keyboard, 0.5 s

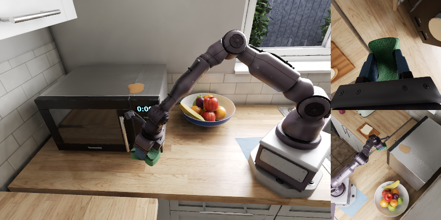R -97 473 471, -34 92 18, 46 0 89, 38. Camera 624, -2 55 84, 100 4 0

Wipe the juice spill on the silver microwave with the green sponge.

> a4 r118 w16 e3 x2
